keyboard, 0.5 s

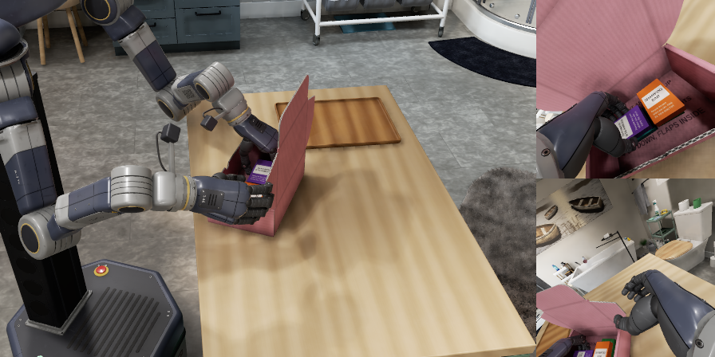R -21 722 925, 45 42 79, 87 0 -50, 39, tips 15 20 124, 21 74 126, 4 74 125, -13 75 122, -28 77 109. L -8 883 1175, 0 100 1, -95 0 32, 46, tips 15 -18 124, 22 -79 126, 4 -80 125, -13 -78 122, -28 -90 109. Base. Camera 1783, 1 61 79, 100 -1 0

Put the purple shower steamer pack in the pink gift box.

R> x1 L> z14 thumb 0 19 2 index 0 -12 1 middle 0 -6 1 ring -1 -11 1 little 0 -5 -2
